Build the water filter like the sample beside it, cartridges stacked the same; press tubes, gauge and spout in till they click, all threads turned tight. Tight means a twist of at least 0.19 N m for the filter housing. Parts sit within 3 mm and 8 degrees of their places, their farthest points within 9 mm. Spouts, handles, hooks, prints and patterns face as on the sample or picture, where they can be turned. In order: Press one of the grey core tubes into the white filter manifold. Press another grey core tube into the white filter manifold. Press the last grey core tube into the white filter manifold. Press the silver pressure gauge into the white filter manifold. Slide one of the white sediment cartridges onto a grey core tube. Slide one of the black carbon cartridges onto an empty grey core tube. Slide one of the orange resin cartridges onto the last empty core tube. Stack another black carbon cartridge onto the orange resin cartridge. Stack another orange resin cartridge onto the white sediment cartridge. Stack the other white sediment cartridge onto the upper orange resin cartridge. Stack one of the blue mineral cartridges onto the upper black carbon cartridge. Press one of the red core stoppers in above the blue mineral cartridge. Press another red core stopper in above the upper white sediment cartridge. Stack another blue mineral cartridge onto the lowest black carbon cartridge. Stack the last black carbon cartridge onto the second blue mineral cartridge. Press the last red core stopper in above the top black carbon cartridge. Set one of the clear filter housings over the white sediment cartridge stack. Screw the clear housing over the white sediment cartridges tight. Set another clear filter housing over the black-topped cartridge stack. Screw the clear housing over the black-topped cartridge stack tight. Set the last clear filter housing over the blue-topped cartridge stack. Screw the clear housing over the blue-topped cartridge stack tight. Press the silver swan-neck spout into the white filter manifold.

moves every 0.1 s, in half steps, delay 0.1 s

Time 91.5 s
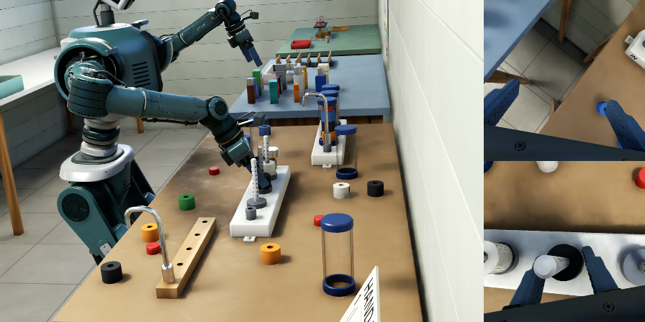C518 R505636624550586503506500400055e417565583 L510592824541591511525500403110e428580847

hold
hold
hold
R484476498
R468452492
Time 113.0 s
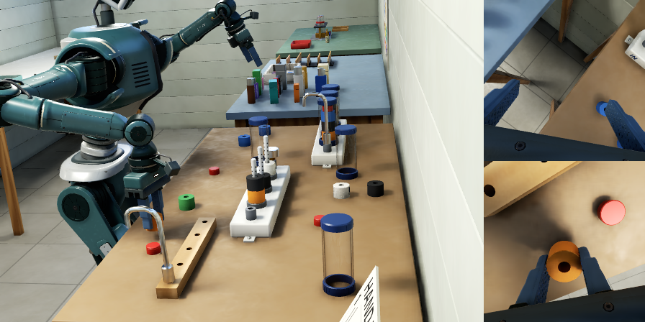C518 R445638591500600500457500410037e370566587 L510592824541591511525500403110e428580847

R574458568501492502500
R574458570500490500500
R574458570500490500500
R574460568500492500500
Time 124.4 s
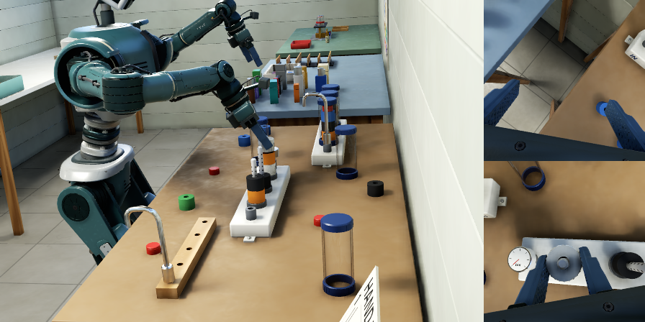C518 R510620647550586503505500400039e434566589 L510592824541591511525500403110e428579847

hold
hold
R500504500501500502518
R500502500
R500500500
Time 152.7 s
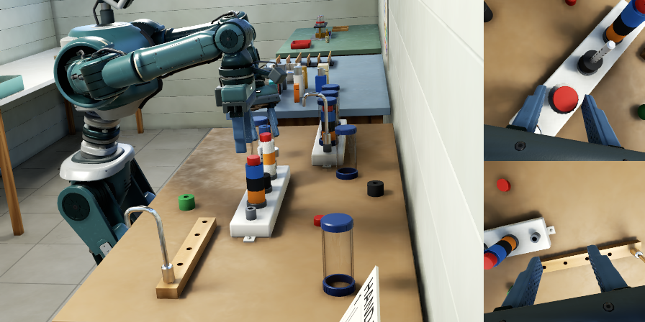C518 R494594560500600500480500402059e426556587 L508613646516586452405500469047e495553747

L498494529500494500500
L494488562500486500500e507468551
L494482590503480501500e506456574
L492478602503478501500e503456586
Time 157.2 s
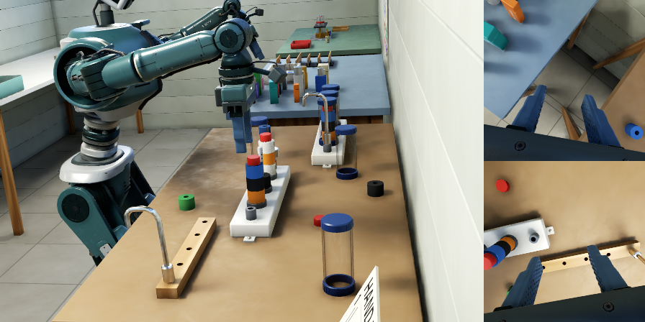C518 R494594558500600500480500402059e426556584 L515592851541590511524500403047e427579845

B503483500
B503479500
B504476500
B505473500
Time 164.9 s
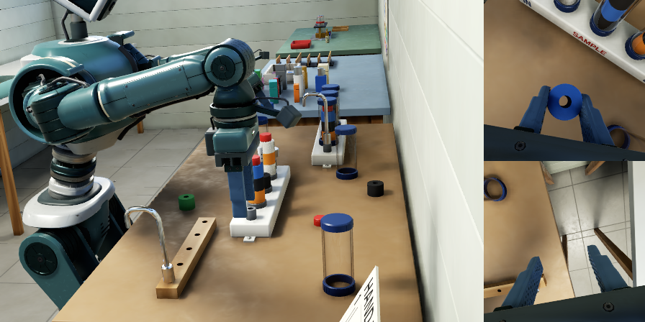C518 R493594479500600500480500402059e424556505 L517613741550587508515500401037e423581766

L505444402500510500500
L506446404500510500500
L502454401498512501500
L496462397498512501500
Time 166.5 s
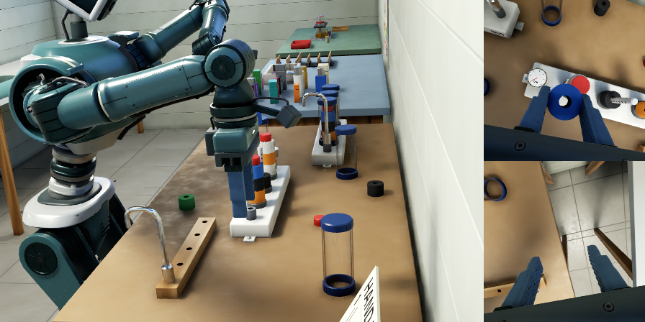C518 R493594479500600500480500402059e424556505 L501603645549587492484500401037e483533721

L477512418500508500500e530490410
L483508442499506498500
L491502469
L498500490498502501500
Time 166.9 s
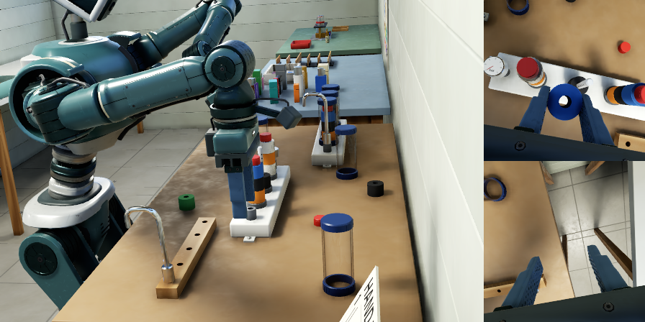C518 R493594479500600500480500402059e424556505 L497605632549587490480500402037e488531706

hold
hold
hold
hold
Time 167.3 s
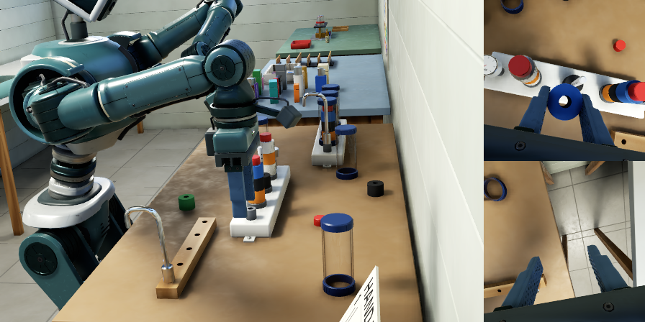C518 R493594479500600500480500402059e424556505 L497605631548587489479499402037e488532706

L513500485
L529500472
L533502466
L531504467
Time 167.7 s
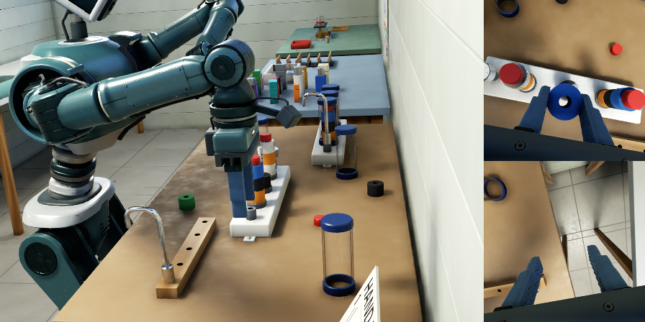C518 R493594479500600500480500402059e424556505 L502605627548587490479500402037e489533702

L520512476
L510520489
L503524497
L502526499
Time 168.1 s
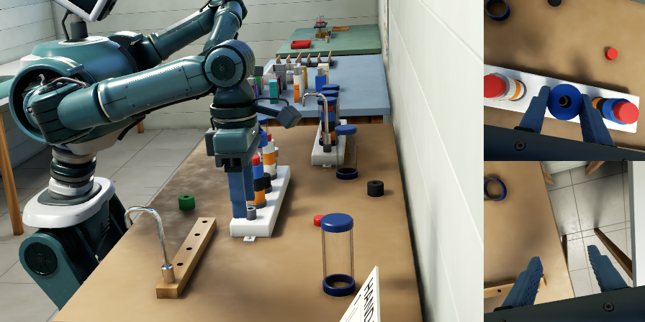C518 R493594479500600500480500402059e424556505 L505609623548587489479500402037e491535699

L500540500e507514486
L500556500
L500564500
L500562500
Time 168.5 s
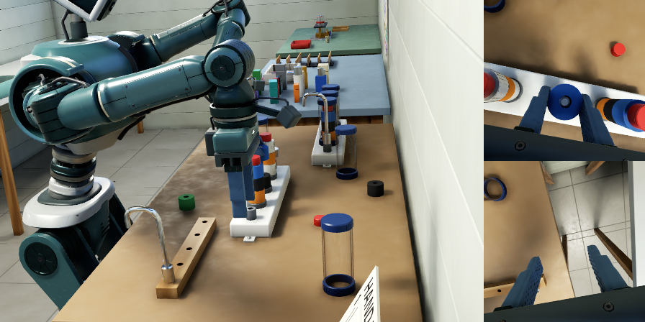C518 R493594479500600500480500402059e424556505 L505620623548587489479500402037e494541696

L498546501
L498530501
L501514502502500499500
hold
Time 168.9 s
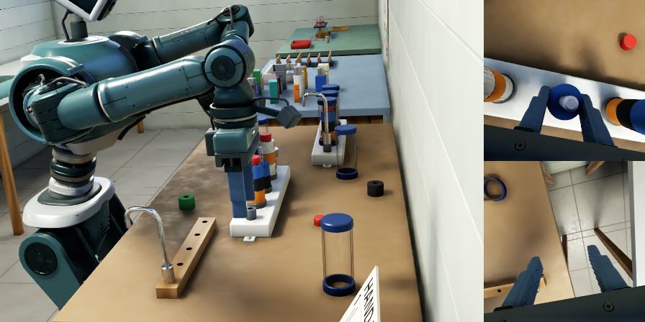C518 R492594479500600500480500402059e424556505 L505626623549587489479500402037e495545694

hold
L501502502500500500520
L501500502
hold
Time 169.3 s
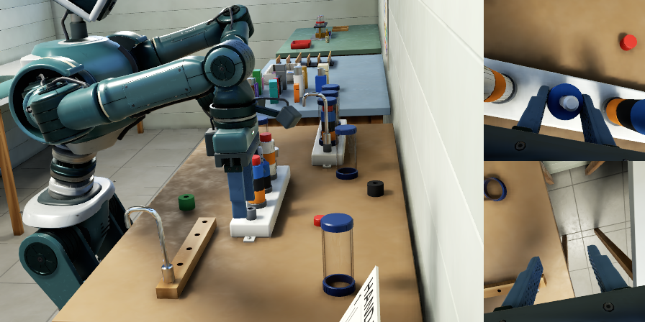C518 R493594479500600500480500402059e424556505 L505627623549587489479500402053e495545695

hold
hold
hold
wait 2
L506474499e493478505
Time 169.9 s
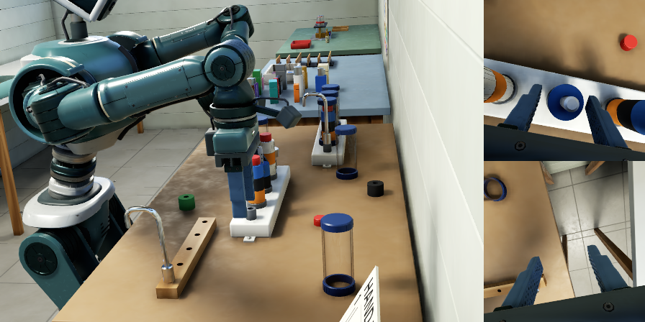C518 R493594479500600500480500402059e424556505 L505626623549587489479500402057e495545695

L518450501500500500503
L549454502
L580476504
L600490504
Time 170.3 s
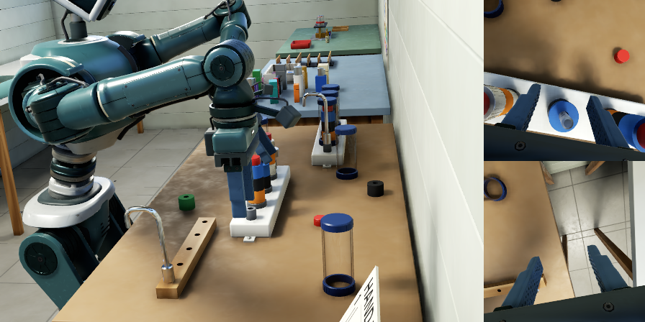C518 R492594479500600500480500402059e424556505 L515618624549587489479500402060e494541699

L605500504500500500503e503514507
L603508505e505518498
L600514504e509524490
L598524505e511530484
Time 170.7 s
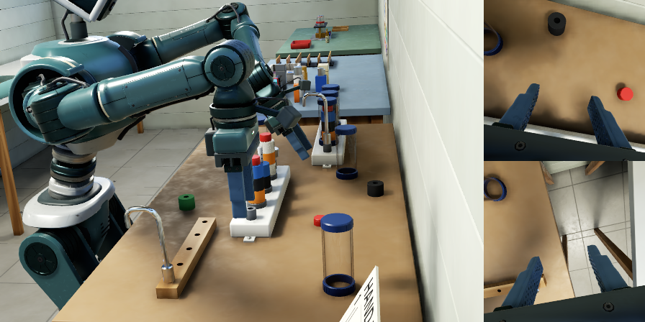C518 R493594479500600500480500402059e424556505 L537619624549587490479500402063e495545699

L598530505500500500504
L596536504
L593542503
L589544503
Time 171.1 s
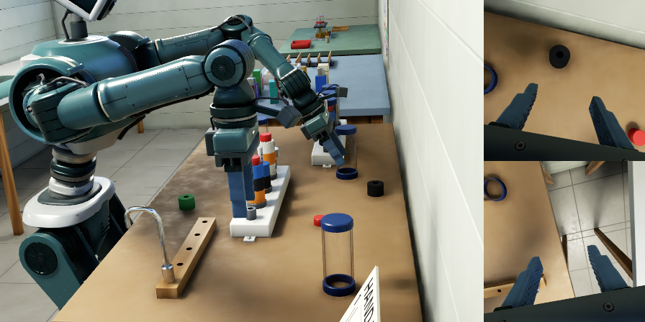C518 R493594479500600500480500402059e424556505 L559627625548587490480500402067e497554693

L586544502499502498503
L570536500
L548524499
L524512500
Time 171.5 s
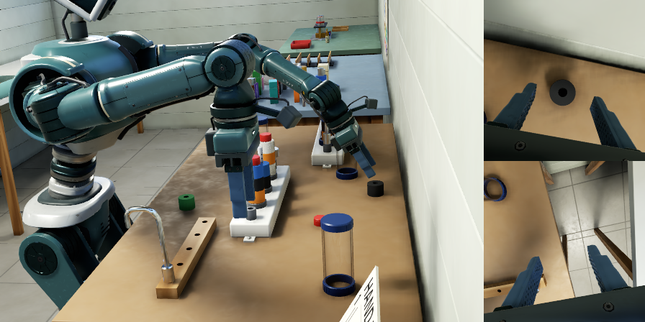C518 R493594479500600500480500402059e424556505 L574634626548587489479500402070e498565685

L506504499
hold
hold
L498518496502500499491
L498534496502500499484
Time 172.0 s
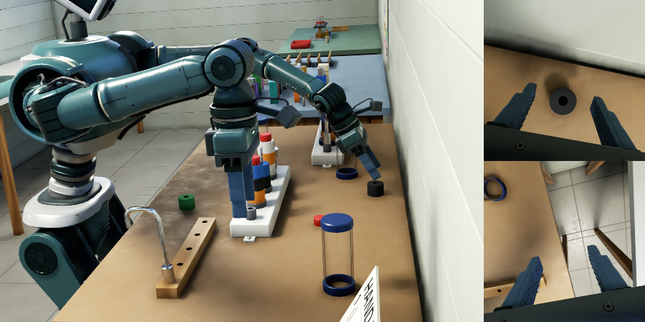C518 R493594479500600500480500402059e424556505 L575636625549587489479500402064e498567684

L498542496
L499538498
L500532500
L500526500
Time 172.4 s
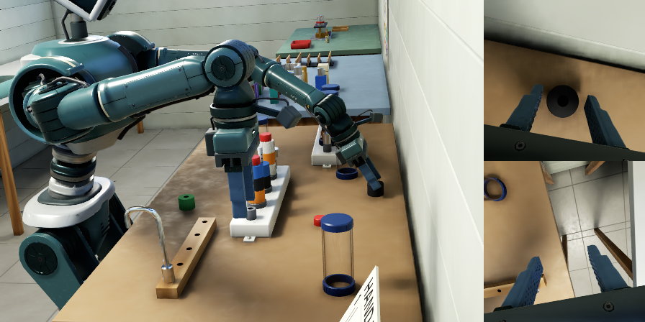C518 R493594479500600500480500402059e424556505 L574644625549587490479500402054e497572681

L500514500
hold
hold
L501498502500500500478
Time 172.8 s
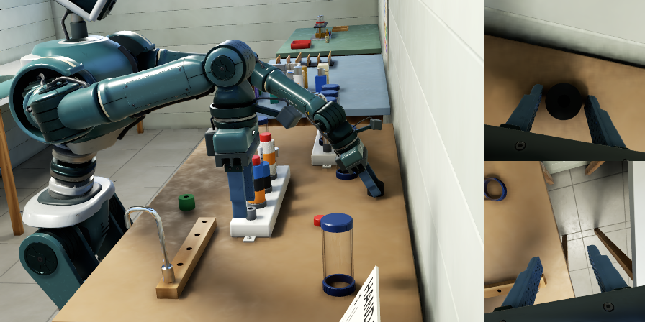C518 R493594479500600500480500402059e424556505 L574646625549587490479500402054e497573681

hold
L500500500
hold
hold
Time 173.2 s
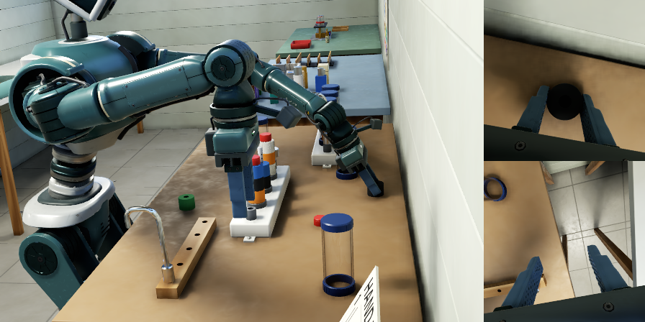C518 R493594479500600500480500402059e424556505 L574646625549587490479500402038e497573681

hold
L500500500500500500492
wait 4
L489474500500502500500
L475450502500508500500
L446442506500518500500
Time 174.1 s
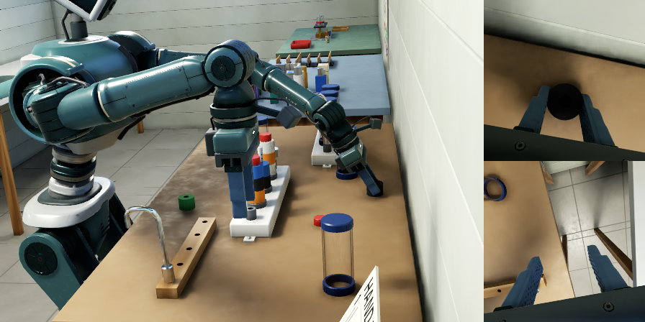C518 R493594479500600500480500402059e424556505 L572641625549586488476500403038e498568685

L416448508499526503500e498434580
L404452510499530503500e491436578
L401452509501530502500
L401452509501532502500
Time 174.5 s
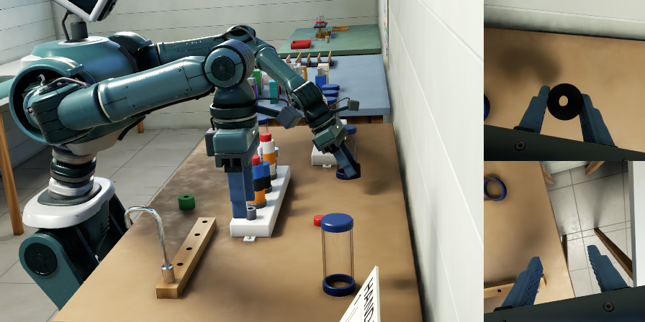C518 R493594479500600500480500402059e424557505 L555631627546586479459500409038e496554702

L401452509499532503500
L401452509499532503500
L401452509500532500500e473464553
L400450507500532500500
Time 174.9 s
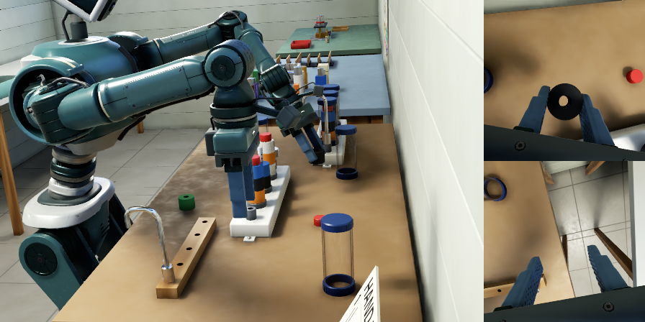C518 R493594479500600500480500402059e424556505 L531619630539586468437500423038e491547716

L400452507501530502500
L403452508501530502500
L406454509501530502500e470476542
L424462507501526502500e476480530
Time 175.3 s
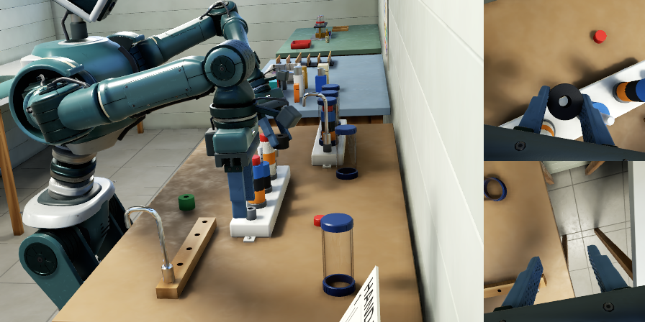C518 R493594479500600500480500402059e424556505 L513609631532586461423501437038e485541726

L445474504501518502500e484488522
L472486501498510501500e490494511
Le496498502
hold
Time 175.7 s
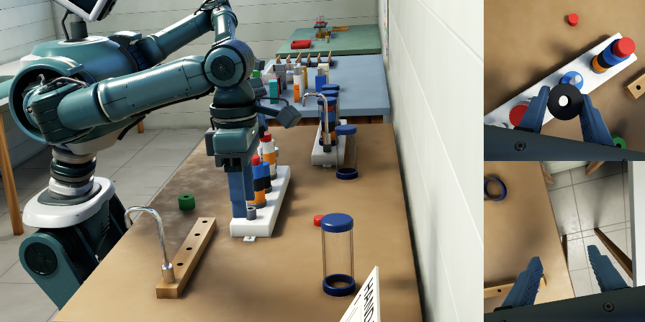C518 R493594479500600500480500402059e424556505 L503605632527586458416500446038e482539729

hold
L505500481
L507502462
L509504455
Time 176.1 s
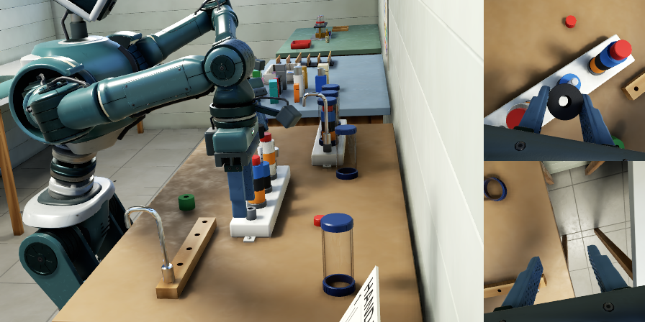C518 R493594479500600500480500402059e424556505 L504605627527586458416500446038e484539725

L507506457
L504514474500500500500
L502522490
L499524498
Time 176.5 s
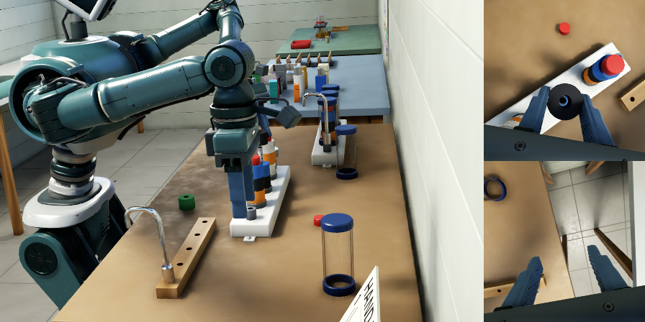C518 R493594479500600500480500402059e424556505 L504609622527586458416500446038e488540718

L500526500
L498538501e508512492
L500546500
L500540500
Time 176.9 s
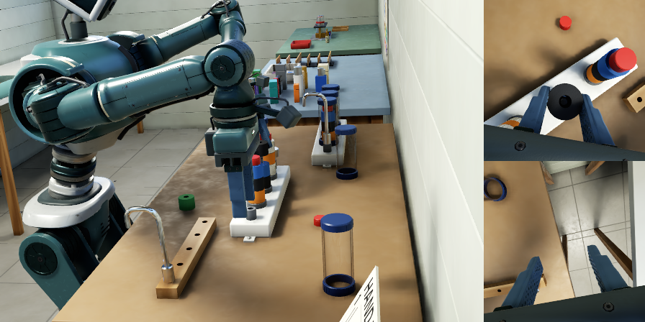C518 R493594479500600500480500402059e424556505 L504617622527587458416500446038e490543717

L501530502
L500514500
L498506501
hold
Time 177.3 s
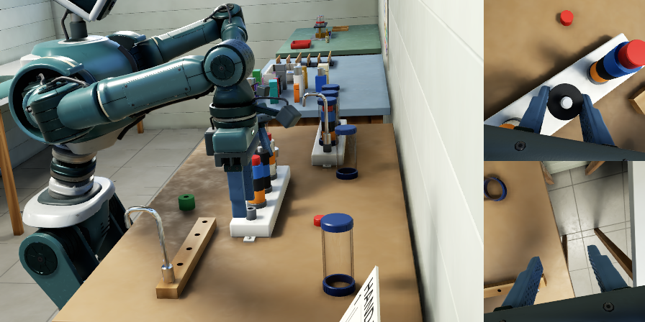C518 R493594479500600500480500402059e424556505 L504619622528586458416500446038e490545716

hold
L498504501501500502520
L500500500
L500500500
hold
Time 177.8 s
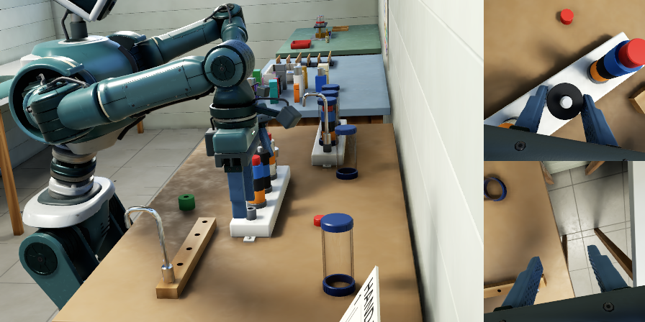C518 R493594479500600500480500402059e424556505 L504619622527587458416500446052e490545716

hold
hold
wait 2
L515488480500502500500
L534476459500506500500
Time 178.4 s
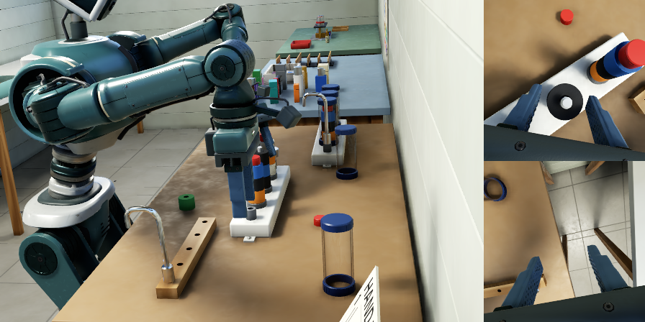C518 R493594479500600500480500402059e424556505 L505619622527587458416500446058e491545715

L552472435500510500500
L561476425500514500500e517498434
L566488421500514500500
L566504421499514498500
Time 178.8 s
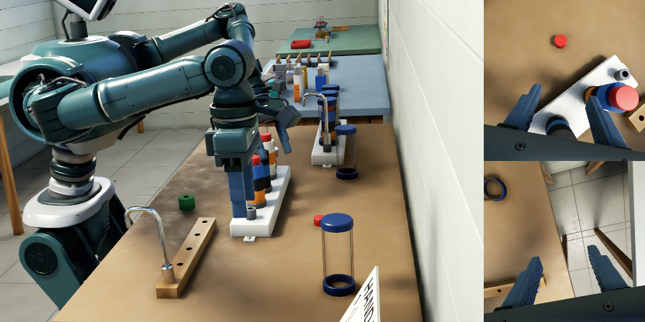C518 R493594479500600500480500402059e424556505 L516613608523587456412500453058e494545702

L561532425499514498500
L553556433500514500503
L544576446500514500500
L535582456499512498500
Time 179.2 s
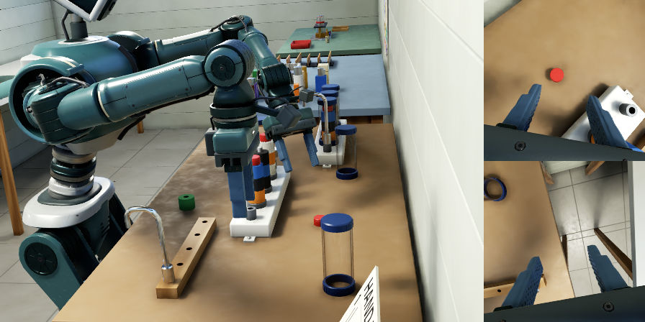C518 R493594479500600500480500402059e424556505 L528621592518587454407499463061e498558686

L526570469499510498500
L517554479499508498500
L509530492
hold
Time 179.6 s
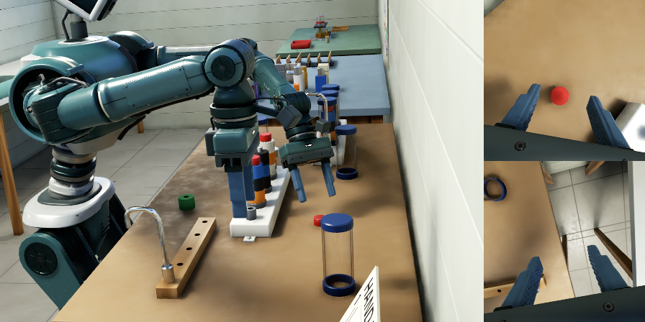C518 R493594479500600500480500402059e424556505 L533635586515587452405500469061e497567679

hold
hold
L502518499500500500490
L501536497500500500484
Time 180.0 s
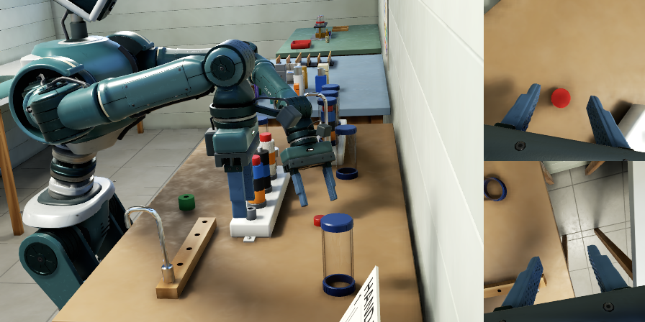C518 R493594479500600500480500402059e424556505 L534636586516586452405500469061e497568679

L499542498
L500538500
L503532501
L500526500
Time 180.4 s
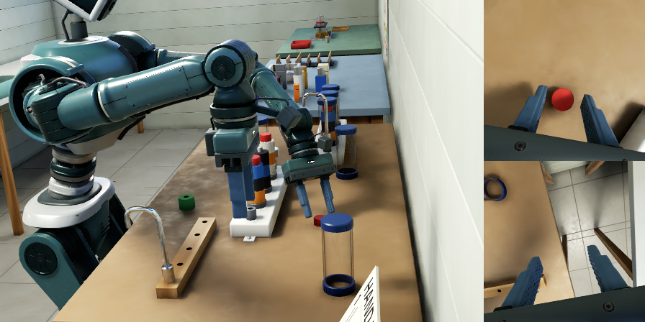C518 R493594479500600500480500402059e424556505 L534645585515586452405500469045e497573677

L500512500
hold
L500500500
L500500500500500500476
hold
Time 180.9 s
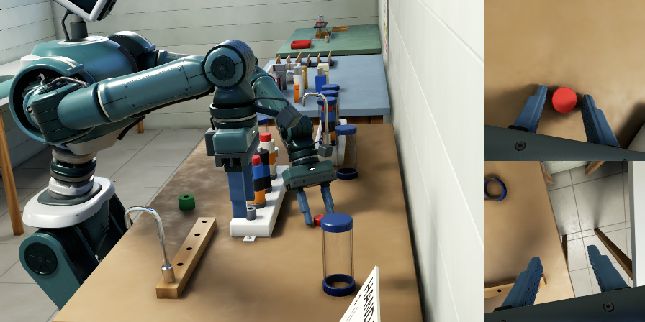C518 R493594479500600500480500402059e424556505 L534647585516586452405500469045e497574677

hold
hold
hold
hold
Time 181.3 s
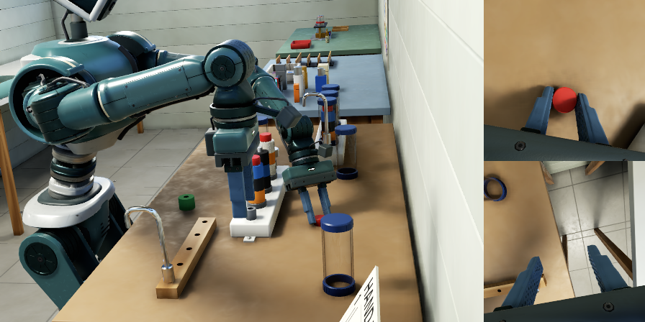C518 R493594479500600500480500402059e424556505 L534647585515586452405500469029e497574677

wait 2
L497470503
L491436510
Re500502500 L480414524e506432539
L470408535
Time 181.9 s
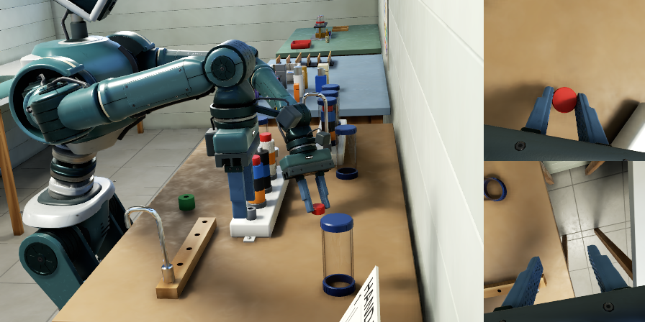C518 R493594479500600500480500402059e424556505 L531632589516586452405500469029e498565682

L463404540
L462406543
L454410551
L447424558
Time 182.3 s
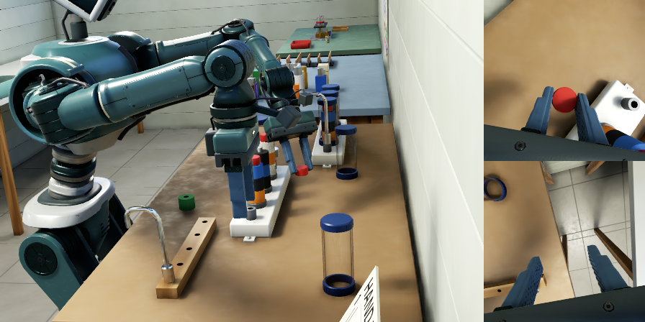C518 R493594479500600500480500402059e424557505 L521613599516586452405500469029e496551696

L440442568
L436462572
L444482562
L459494546e482486547
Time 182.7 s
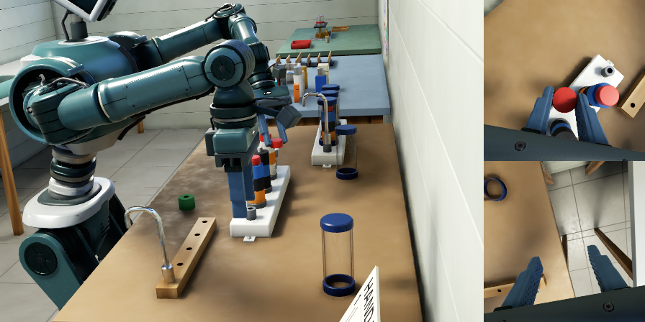C518 R493594479500600500480500402059e424557505 L509605613516586452405501469029e492544712

L478500525e489492525
Le497498508
L500502500
hold
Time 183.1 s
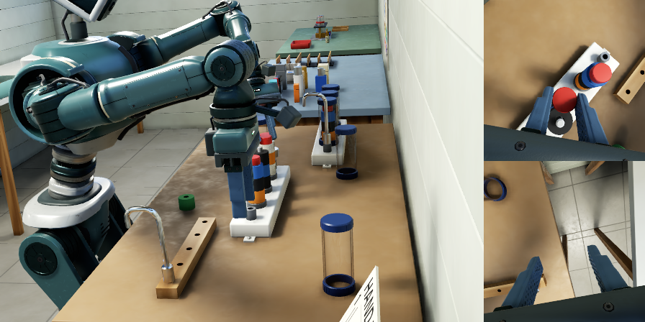C518 R493594479500600500480500402059e424556505 L507605615516586452405500470029e490543715

hold
hold
L492500517
L484502533
L482506539
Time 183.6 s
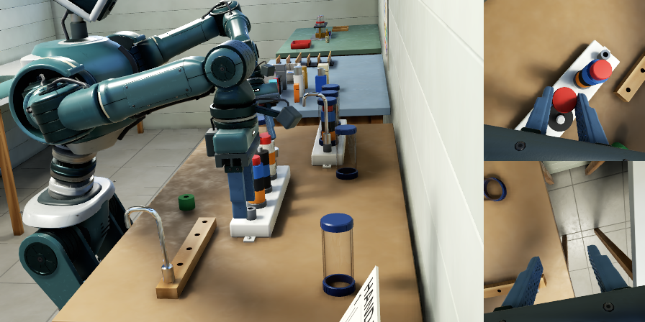C518 R493594479500600500480500402059e424556505 L505606620516586452405500469029e489543719

L486512528
L491518515
L498522505
L501522502
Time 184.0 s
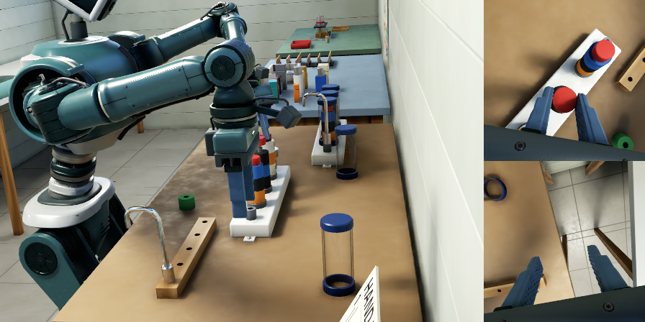C518 R493594479500600500480500402059e424556505 L504610623516586452405500470029e488545722

L500522500
L500524500
L500528500
L500524500501500502500e504506494
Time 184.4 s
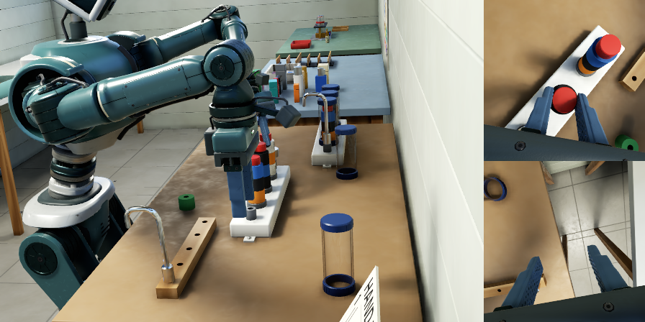C518 R492594479500600500480500402059e424556505 L504612623516586451405501470029e488547722

Le502500495
hold
hold
L500510500
L500502500503500501518
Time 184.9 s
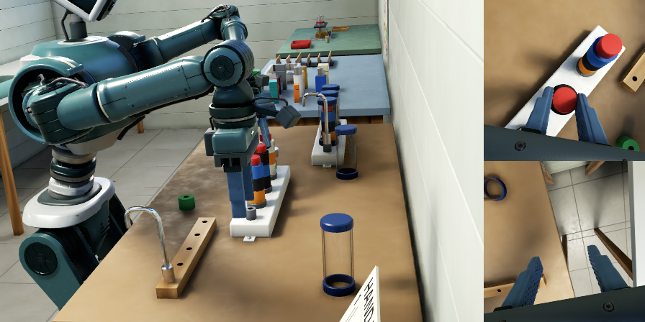C518 R492594479500600500480500402059e424557505 L504612623516586451405500470029e488546722

hold
L500500500
hold
hold
